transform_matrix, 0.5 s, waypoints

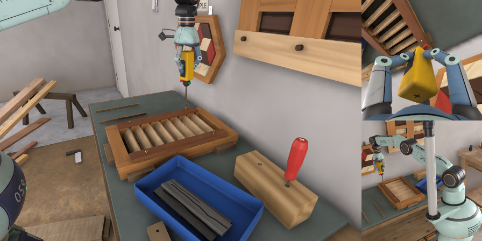R 638 239 1010, -2 -2 -100, 87 49 -3, 33, tips 0 -28 146, 21 -1 142, -11 22 143. Base. Camera 268 -468 1207, 39 79 -47, 90 -44 0
matrix: -0.490 0.871 -0.020 0.638 0.871 0.490 -0.017 0.239 -0.005 -0.026 -1.000 1.010; gripper: 0.033; thumb: 0.000 -0.028 0.146; index: 0.021 -0.001 0.142; middle: -0.011 0.022 0.143
base: 0.000 0.000 0.000

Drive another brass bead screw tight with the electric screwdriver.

matrix: -0.490 0.871 -0.021 0.637 0.871 0.490 -0.017 0.238 -0.004 -0.027 -1.000 0.994; gripper: 0.018; thumb: -0.001 0.001 0.130; index: 0.008 -0.011 0.134; middle: -0.002 -0.005 0.133
